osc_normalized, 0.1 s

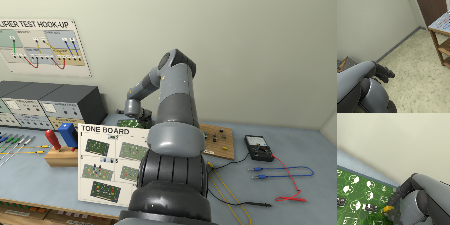R 290 -749 36, 0 -7 -100, -21 -97 6, 0, tips 16 39 123, 24 56 125, 6 45 63, -14 43 56. L 555 243 384, 0 0 -100, -100 0 0, 96, tips 17 13 122, 29 -106 123, 6 -107 125, -18 -107 121. Base. Head -83 35. Camera 60 -86 608, 10 -81 -58, -99 -12 0

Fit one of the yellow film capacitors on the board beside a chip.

[0.000, 0.000, 0.000, 0.000, 0.000, 0.000, 1.00, 0.000, 0.000, 0.000, 0.000, 0.000, 0.000, 0.000, 0.000, 0.000, 0.000, 0.000, 0.000, 0.000, 0.000, 0.000, 0.000, 0.000, 0.000, -1.00, 0.000, 0.000, 0.000, 0.000, 0.000, 0.000, 0.000, 0.000, 0.000, 0.000, 0.000, 0.000, 0.000, 0.000, 0.000, 0.000, 0.000]
